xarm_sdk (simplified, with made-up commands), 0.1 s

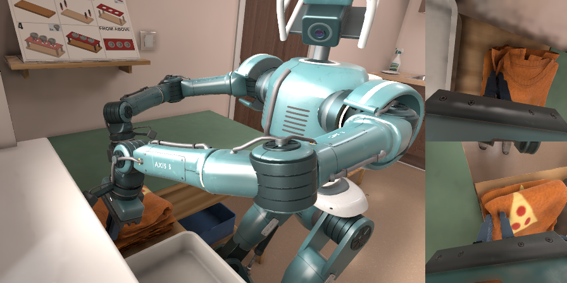R 490 -160 73, -8 24 -97, -31 92 25, 17. L 562 21 67, 25 -14 -96, 26 -94 21, 4. Base. Camera 585 549 516, -40 -83 -39, -91 41 7
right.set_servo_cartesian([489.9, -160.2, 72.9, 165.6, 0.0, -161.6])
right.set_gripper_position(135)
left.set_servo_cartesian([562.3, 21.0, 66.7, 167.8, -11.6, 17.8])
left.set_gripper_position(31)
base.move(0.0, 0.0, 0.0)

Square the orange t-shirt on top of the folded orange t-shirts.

right.set_servo_cartesian([492.9, -161.8, 72.0, 166.8, -0.2, -161.6])
right.set_gripper_position(273)
left.set_servo_cartesian([562.2, 20.8, 66.6, 167.8, -11.6, 17.8])
left.set_gripper_position(0)
base.move(0.1, 0.0, 0.0)
